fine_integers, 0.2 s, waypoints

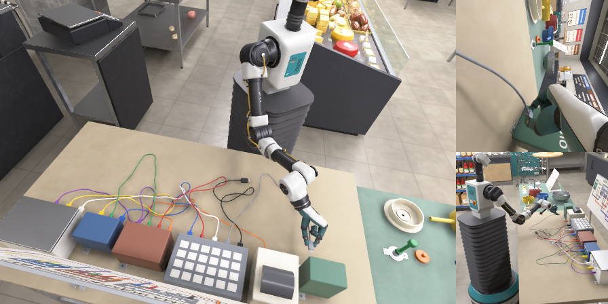R 672 -297 62, 56 -43 -71, 61 79 0, 3, tips 15 36 124, 16 62 126, 6 45 63, -10 43 56, -22 42 51. Base. Camera 797 -763 910, -55 36 -75, 47 88 7
67215,-29714,6203,7638,22513,-3209,279,1472,3569,12441,1560,6218,12601,647,4477,6278,-1036,4308,5627,-2214,4169,5091,0,0,0

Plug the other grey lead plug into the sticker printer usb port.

64542,-33516,6107,7776,22499,-3276,0,1772,5769,11641,1960,3918,11701,643,4477,6262,-994,4348,5540,-2185,4162,5053,-9,3,-3
